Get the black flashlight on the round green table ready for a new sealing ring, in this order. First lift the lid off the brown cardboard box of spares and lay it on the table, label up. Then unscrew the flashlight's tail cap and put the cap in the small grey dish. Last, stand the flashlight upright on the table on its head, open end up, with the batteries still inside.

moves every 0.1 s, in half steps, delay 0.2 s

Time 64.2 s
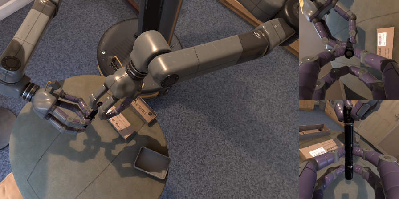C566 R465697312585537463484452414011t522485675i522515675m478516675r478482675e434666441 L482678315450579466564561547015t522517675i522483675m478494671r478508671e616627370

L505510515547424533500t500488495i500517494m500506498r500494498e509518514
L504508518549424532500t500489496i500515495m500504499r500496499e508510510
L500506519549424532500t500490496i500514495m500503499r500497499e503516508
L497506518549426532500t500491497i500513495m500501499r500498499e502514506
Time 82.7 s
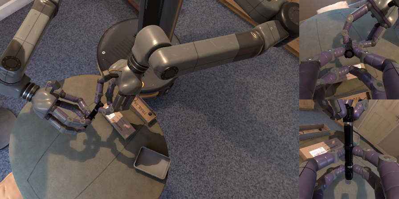C566 R465697312585537463484451414011t522484675i522515675m478516675r478482675e434665441 L483680322450579466448504586015t522517675i522483675m478493672r478507672e618634373

L487494511546426531500t500489495i500516493m500506497r500494497e492492488
L484494509547426533500t500490496i500515495m500505498r500495498e491486486
L485492505547428533500t500491496i500513495m500504498r500496498e491482486
L486490503548428530500e491484484
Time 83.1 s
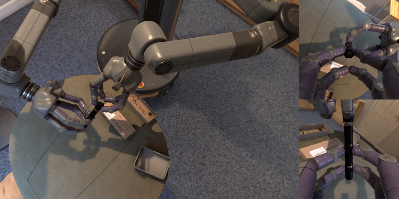C566 R465697312585537463484451414011t522484675i522515675m478516675r478482675e434665441 L480680325450579465415464539015t522517676i522483675m478493672r478507672e616633371

L485488499548428530500e490478482
L486488496546426531500
L487490494546426531500
L489488491547426533500t500490496i500515494m500505498r500495498
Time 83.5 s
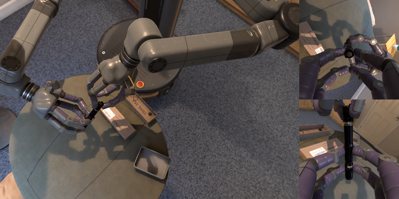C566 R465697312585537463484451414011t522484675i522515675m478516675r478482675e434665441 L477678325450580466424441474015t522517675i522482675m478492672r478508672e614629367

L492488488549424534500
L496490487549422534500
L497490484551420534500
L501492483552420535500e497484497
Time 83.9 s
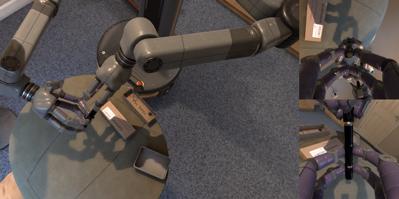C566 R465697312585537463484451414011t522485675i522515675m478516675r478482675e434665441 L475675323450579466470447420015t522517675i522483675m478492672r478508672e612623365

L503494482552418535500m500506498r500494498e501506502
L507498483554416535500e503522503
L511496482554414537500e503536508
L514502485554412537500e509552514
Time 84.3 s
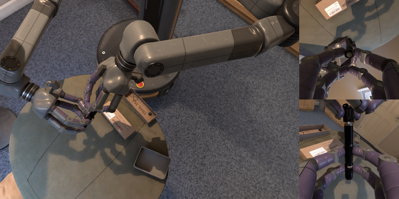C566 R465697312585537463484452414011t522485675i522515675m478516675r478482675e434665441 L475674319450580466537484408015t522517675i522483675m478492672r478508672e612621364

L515504489554412537500e506558517
L516506492554414537500i500513495m500504498r500495498e503564520
L518508496554414537500t500491497r500496498e501562523
L515508499545430529500e500548519
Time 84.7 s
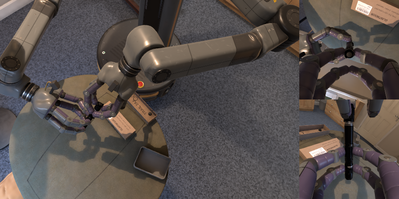C566 R465697312585537463484452414011t522485675i522515675m478516675r478482675e434665441 L478674316450580466583533455015t522517675i522483675m478492672r478508673e613632367

L506504500522464516500m500504498
hold
hold
hold
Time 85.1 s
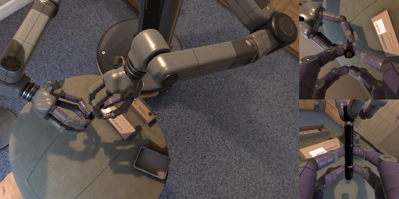C566 R465697312585537463484452414011t522485675i522515675m478516675r478482675e434665441 L481676315449579466582557511016t522518676i522483675m478492672r478508673e613642371

Lt500495498i500507498m500502499r500498499
L500498500499502498500t500499500i500501500m500501500r500499500
L498498501494508496500t500501500i500499500m500499500r500501500
L496498499489518491500t500503500i500498500m500497500r500503500
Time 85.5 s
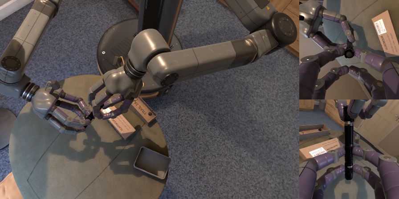C566 R465697312585537463484452414011t522485675i522515675m478516675r478482675e434665441 L481676315450579466582557511016t522518676i522483675m478492672r478508673e613642371

L490494501471546482500t500504500i500496500m500496500r500504500
L484490503455572471500t500506500i500493500m500490501r500510501
L484492509446584465500i500495500m500489502r500511502
L485494511446586463500t500502500m500490503r500510503e498434482
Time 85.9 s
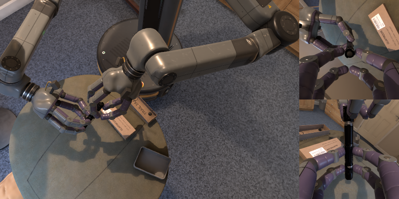C566 R465697312585537463484452414011t522485675i522515675m478516675r478482675e434665441 L479675315450579466586550488022t522521676i522480676m478490672r478511673e613638369

L485496513446586463500m500493502r500507502
L486498515446586463500
L490500520446584465500m500497501r500503500
L494502519446582465500
